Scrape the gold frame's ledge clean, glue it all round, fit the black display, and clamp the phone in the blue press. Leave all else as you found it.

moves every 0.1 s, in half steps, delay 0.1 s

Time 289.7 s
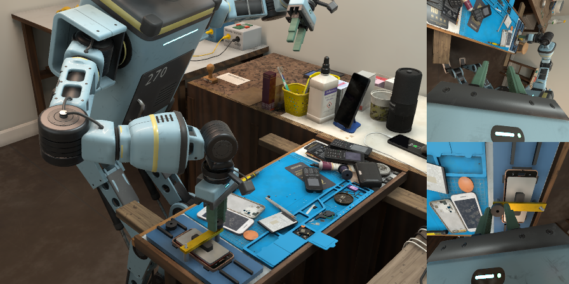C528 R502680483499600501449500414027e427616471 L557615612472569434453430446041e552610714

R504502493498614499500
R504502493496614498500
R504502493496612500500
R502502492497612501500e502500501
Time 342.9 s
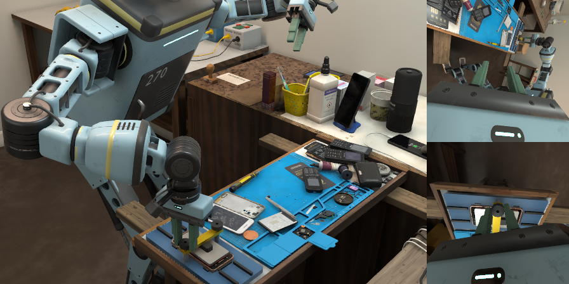C528 R485681465500600500417500555027e409613472 L557615611472569434453430446041e552610714

R500500496499604502500
R500498496499598502500
R500498496499564502500
hold
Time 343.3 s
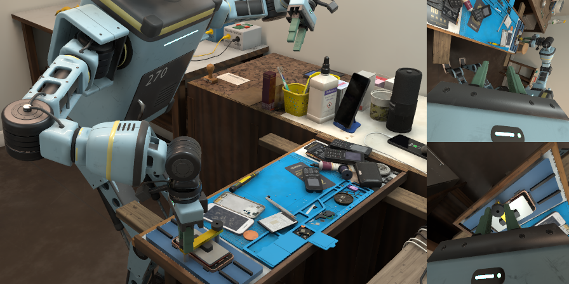C528 R485681465500600500474500596026e410614472 L557615611472569434453430446041e552610714

hold
R499498497
R499498497500494500510
R499498497500458500509e498492499
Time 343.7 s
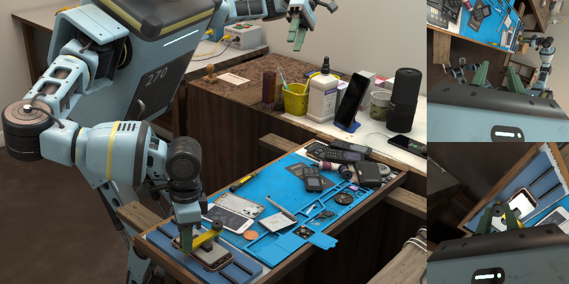C528 R485681465500600500478500597026e410614472 L557615611472569434453430446041e552610714

R499500497500416500500
R500500500501396498500
R500500500501394498500
R500500500500396500500
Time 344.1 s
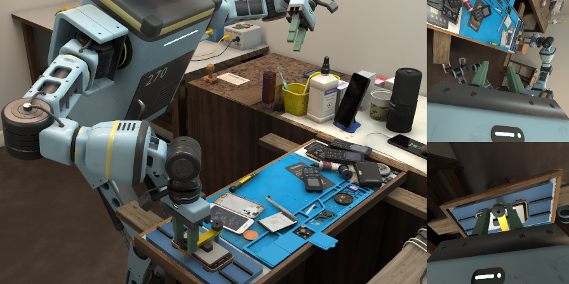C528 R485680465500600500427500568035e410613472 L557615611472569434453430446041e552610714

R500500500500394500500
R500500500501394498500e503494499
R500500500501394498500
R500500500501396498500
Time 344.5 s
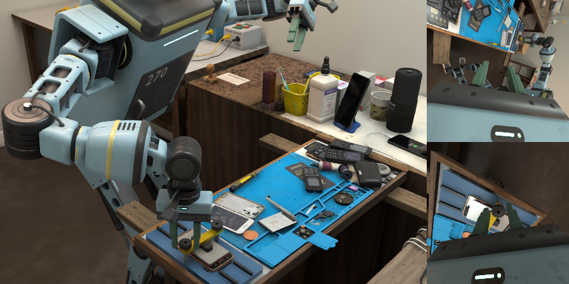C528 R485680465500600500400500496035e410613472 L557615611472569434453430446041e552610714

R500502500500396500500
R500500500500394500500
R500500500500394500500
R500500500501394498500e498492499
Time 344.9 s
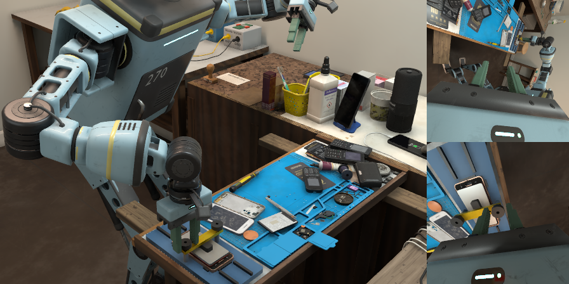C528 R485680465499600500431500427035e410613472 L557615611472569434453430446041e552610714

R500500500501394498500
R500498500501396498500
R500500500500394500500
R500500500500394500500
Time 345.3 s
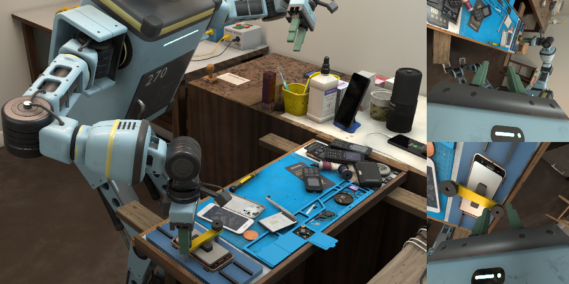C528 R485680465500600500502500400035e410612472 L557615611472569434453430446041e552610714

R500500500500394500500
R500500500501394498500
R500500500501396498500e503494499
R500500500500394500500
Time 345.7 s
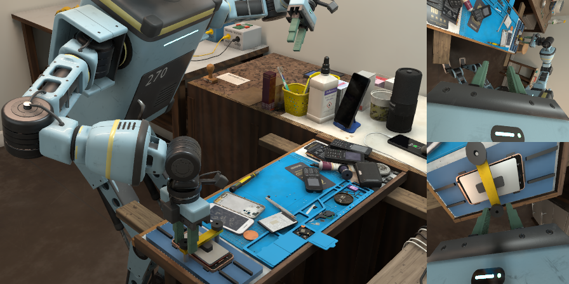C528 R485680465500600500572500431035e410612472 L557615611472569434453430446041e552610714

R500500500500394500500
R500500500502394501500
R500500500502394501500
R500500500501396498500
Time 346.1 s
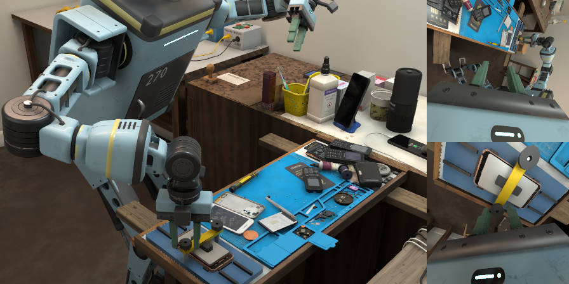C528 R485680465500600500600500502035e410611472 L557615611472569434453430446041e552610714

R500500500501396498500e503494499
R500500500500394500500
R500500500500394500500
R499502502500394500500
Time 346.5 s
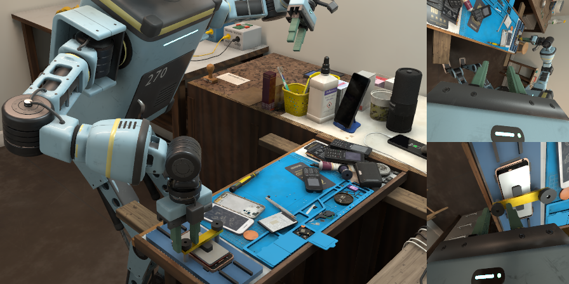C528 R485680465500600500570500572035e410611472 L557615611472569434453430446041e552610714

R500500500501408498488
R500500500500482500500
R501500498500560500500
R501500498500598500500
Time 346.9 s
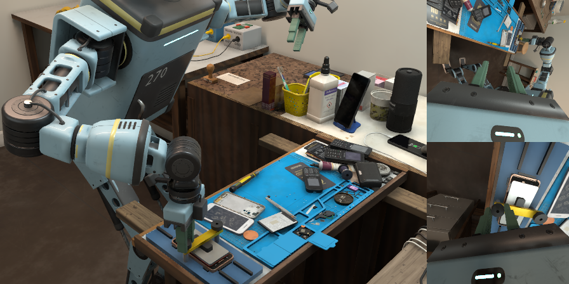C528 R485680465500600500541500591027e410611472 L557615611472569434453430446041e552610714

R500500500499606502495e503496499
R500500500499606502500
R500500500499606502500
R500498500499604502500
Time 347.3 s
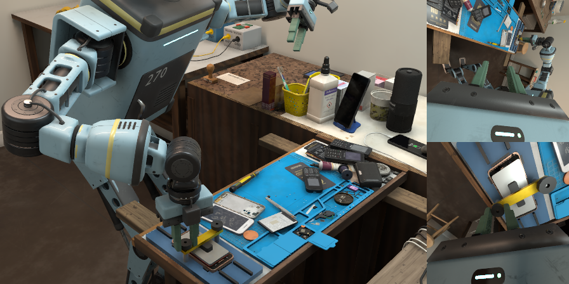C528 R485681465500600500593500537027e410611472 L557615611472569434453430446041e552610714

R500498500499606502500
R502498501499606502500
R502498501499606502500e503496499
R503498499500606500500
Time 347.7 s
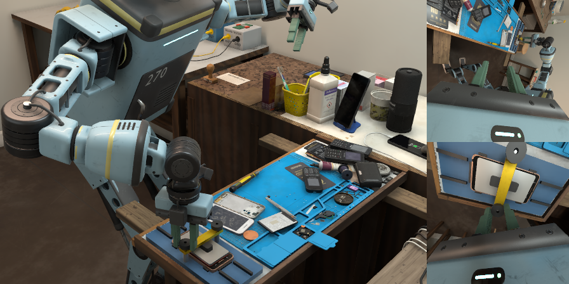C528 R485681465500600500592500461027e410612472 L557615611472569434453430446041e552610714

R503498499500606500500
R503498499500606500500
R503498499499604502500
R503498499499604502500
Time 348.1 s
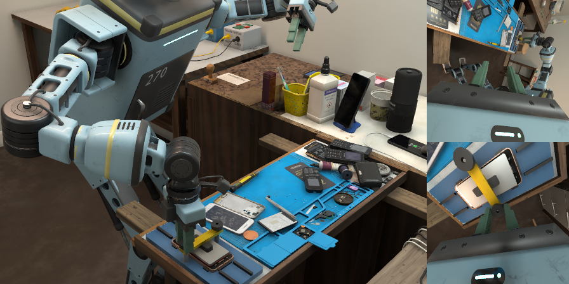C528 R485681465500600500537500407027e409612472 L557615611472569434453430446041e552610714

R503498499498606499500
R504498497498606499500e500498500
R504498497498606499500
R504498497497606501500
